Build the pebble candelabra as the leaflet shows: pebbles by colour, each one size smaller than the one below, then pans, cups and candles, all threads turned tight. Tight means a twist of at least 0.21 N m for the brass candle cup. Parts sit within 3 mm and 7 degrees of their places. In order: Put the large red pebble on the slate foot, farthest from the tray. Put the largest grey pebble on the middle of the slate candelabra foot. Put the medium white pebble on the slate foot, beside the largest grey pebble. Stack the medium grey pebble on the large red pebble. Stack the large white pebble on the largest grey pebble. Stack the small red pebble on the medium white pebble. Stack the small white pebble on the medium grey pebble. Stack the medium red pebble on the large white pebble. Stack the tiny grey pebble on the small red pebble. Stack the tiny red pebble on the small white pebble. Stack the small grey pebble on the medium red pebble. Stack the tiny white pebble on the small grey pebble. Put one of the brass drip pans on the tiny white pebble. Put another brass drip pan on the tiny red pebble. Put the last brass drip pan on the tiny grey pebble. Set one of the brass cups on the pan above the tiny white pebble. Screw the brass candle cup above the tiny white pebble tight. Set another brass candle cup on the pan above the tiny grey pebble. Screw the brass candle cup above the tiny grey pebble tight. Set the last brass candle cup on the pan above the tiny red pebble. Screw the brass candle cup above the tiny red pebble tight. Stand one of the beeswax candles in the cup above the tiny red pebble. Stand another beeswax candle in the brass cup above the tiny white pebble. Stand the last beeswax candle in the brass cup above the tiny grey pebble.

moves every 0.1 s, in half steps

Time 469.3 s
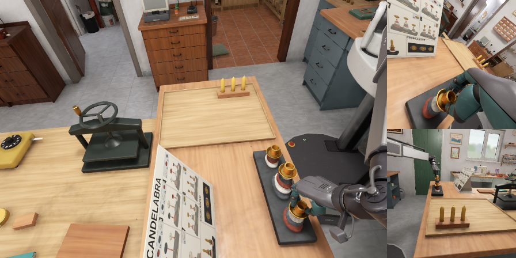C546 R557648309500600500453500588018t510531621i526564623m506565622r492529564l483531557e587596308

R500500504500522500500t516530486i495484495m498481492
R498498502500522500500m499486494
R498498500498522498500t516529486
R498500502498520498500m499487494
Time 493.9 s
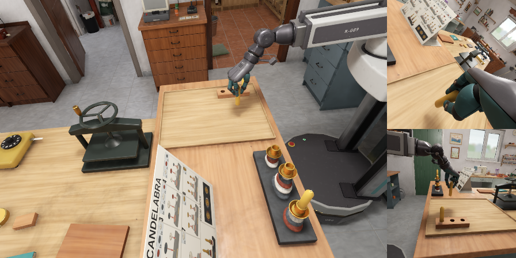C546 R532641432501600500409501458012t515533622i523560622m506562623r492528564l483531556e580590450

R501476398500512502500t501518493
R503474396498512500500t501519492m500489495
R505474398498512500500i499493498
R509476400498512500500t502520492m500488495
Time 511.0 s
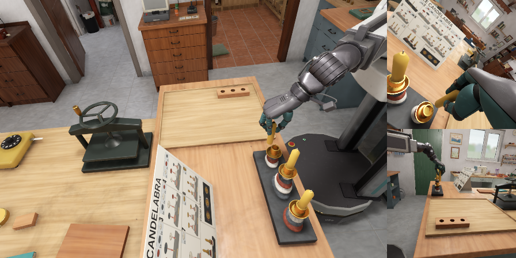C546 R549632367500600501400500496012t515533622i523560622m506561623r492528564l483531556e596582388

Rt500516494i499494499m500490496
Rt500515495
Rt500514495i499494499m499491496
Rt500513495i499495499
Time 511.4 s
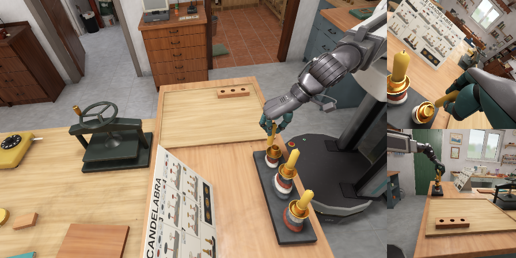C546 R549633367500600500400500496013t515533622i524560622m506561624r492528564l483531556e596583388

Ri499496499m500492496
Rt500512496m500492497
Rt500513496
hold
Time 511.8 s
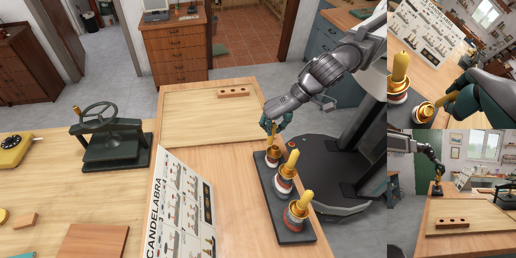C546 R549633367500600500400500496013t515533622i523560622m506561623r492528564l483531556e596583388

hold
R504502500496500494500
R510502497493500490500
R512502497491500488500
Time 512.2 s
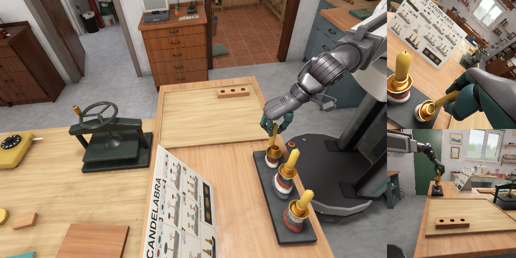C546 R551633366504600497400503496013t515533622i523560622m506561624r492528564l483531556e596582388

R512504497491500488500
R508510498493500490500
R504516500496500492500
R498514502498500496500
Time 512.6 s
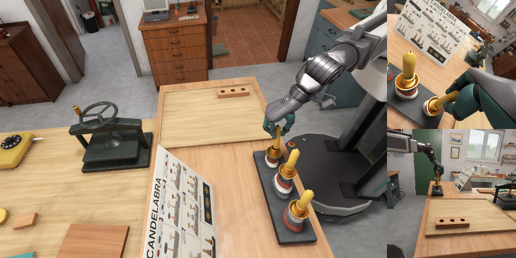C546 R553635365510599493401510496013t515533622i523560622m506561624r492528564l483531556e595583389

R496508504
R496504506
R496502504502500504500
R502502498507500510500
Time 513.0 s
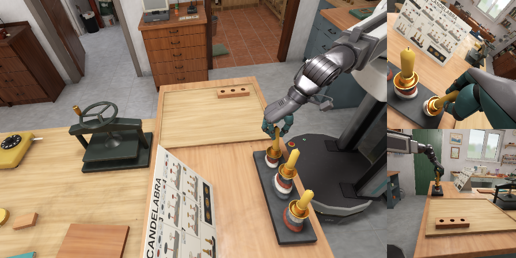C546 R553637366510599493401510496013t514533622i523560622m506561624r492528564l483531556e595584389

R508502494511500517500
R510506495511500517500
R510508495509500512500
R504506496
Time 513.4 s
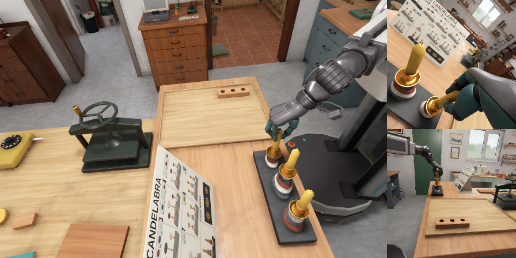C546 R554638364499600501400499496013t514533622i523560622m506561624r492528564l483531556e601587385

hold
hold
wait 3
R500498504
Rt501512496
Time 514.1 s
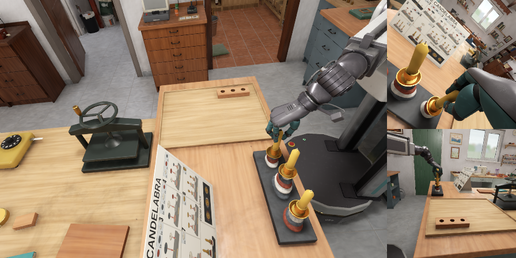C546 R555638364499600501400499496013t514533622i523560622m506561624r492528564l483531556e601587385

hold
hold
R498510502
R498518502
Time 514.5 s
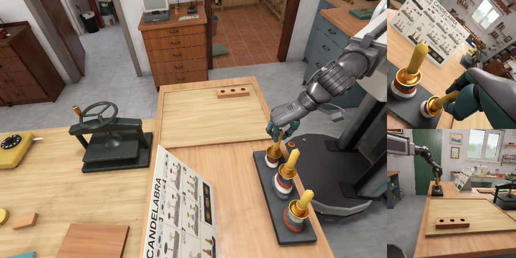C546 R555639364499600501400499496013t515532622i523560622m506561624r492528564l483531556e601588385

R498518502
R498512504
hold
Rt501514495i499495499m500491496
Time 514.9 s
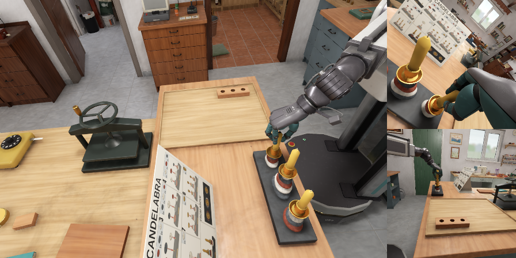C546 R555641364499600501400499496013t515533622i523560622m506561624r492528564l483531556e601590385

R498504502t502516495i499494499m500490496
Rt502518493i499493498m500489495
Rt501514495i499494498m500492496
R500502502t500505499i499498500m500497499r500500499
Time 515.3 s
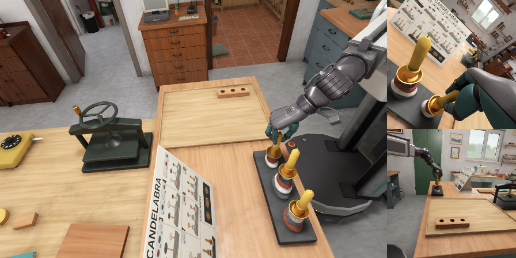C546 R555641364499600501400499496012t515533622i524560622m507561623r492528564l483531556e601590385

Rt500499500i499500500m499500500r500500499l499500500
R498500502i500501500m500501500r499500500l500500499
R498496504t500499500m500501500r499500500l501500500
R498478504t500499500i500501500m500501500r501500500l501500500
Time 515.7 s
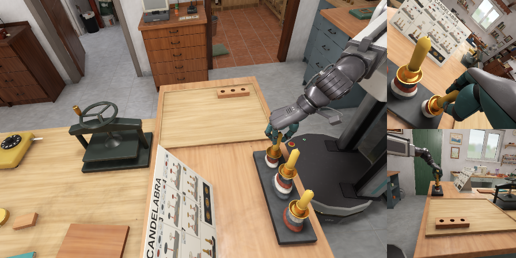C546 R555641364499600501400499496016t515531622i524561623m506563624r492528564l483531555e601589385

R498456504t500497500i500503501m500503500r501500500
R498432508t500494499i500507500m500507499r500500503l500500504
R493422518t500492499i500511500m500509499r499499505l500500505
R480436545t500491500i500513500m500510500r499502508l499501507
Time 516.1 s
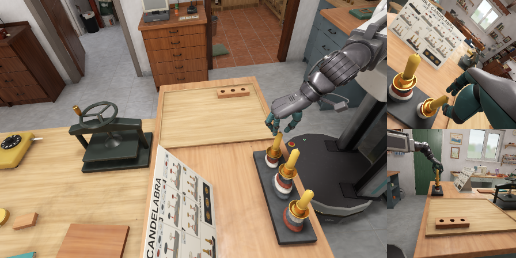C546 R554628366499600501400499496029t515525622i524568624m506569623r492528568l483531559e601579387

R466458572t500490500i500512499m500510500r499501506l500500508
R460476588t500489500i500510499m500510500r500501504l500501508
R460482588t500490500i500508499m500510500r500502504l500501507
R462486584498500498500t500494500i500505499r500501503
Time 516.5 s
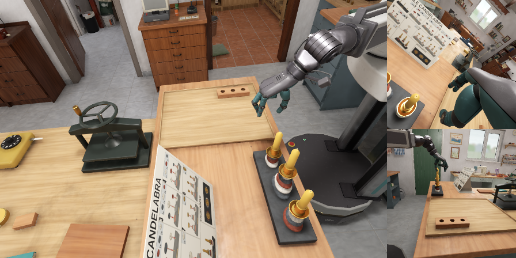C546 R547621382499600501400499496055t515513622i524582624m506582623r492530575l483531567e595574400

R466488576m500503500r500501502
R473490559l500501502
R480492541
R489496525
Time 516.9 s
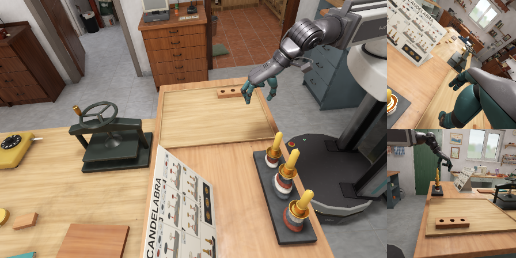C546 R541619394500600500400500496060t515510622i524585623m506585623r492531578l482532570e591572410

R493498514l500500501
R496500508
hold
hold
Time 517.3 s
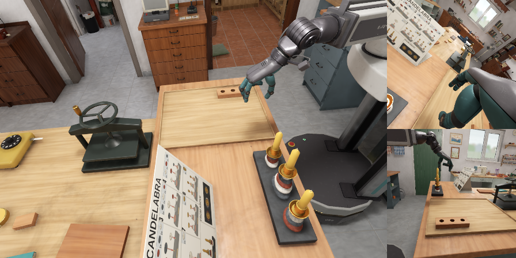C546 R540619396500600500400500496060t515510622i524585623m506585623r492531578l482532570e590572412

hold
hold
hold
hold
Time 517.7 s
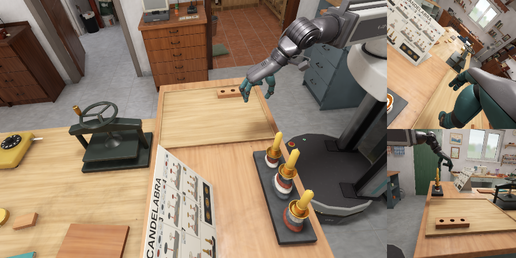C546 R540619396500600500400500496060t515510622i524585623m506585623r492531578l482532570e590572412

hold
hold
hold
hold
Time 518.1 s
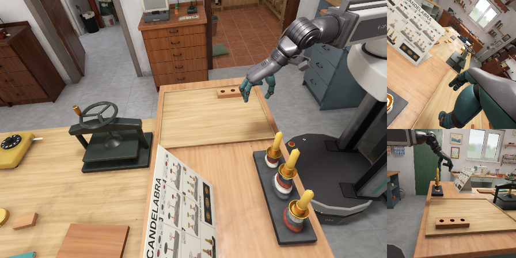C546 R540619396500600500400500496060t515510622i524585623m506585623r492531578l482532570e590572412

done
